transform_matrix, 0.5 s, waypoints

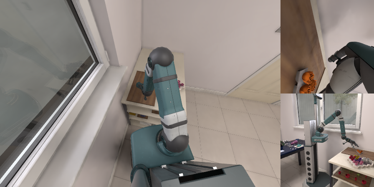R 598 50 81, 62 -46 -64, 60 80 0, 69, tips 15 -12 123, 15 101 125, 6 43 74. Base. Camera 11 163 805, 56 -8 -83, -15 -99 0
matrix: -0.512 0.599 0.616 0.598 0.385 0.801 -0.458 0.050 -0.768 0.002 -0.641 0.081; gripper: 0.069; thumb: 0.015 -0.012 0.123; index: 0.015 0.101 0.125; middle: 0.006 0.043 0.074
base: 0.000 0.000 0.000

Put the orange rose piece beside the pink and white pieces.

matrix: -0.538 0.621 0.570 0.603 0.415 0.784 -0.461 0.046 -0.733 -0.012 -0.680 0.083; gripper: 0.045; thumb: 0.015 0.007 0.118; index: 0.015 0.090 0.126; middle: 0.007 0.043 0.074
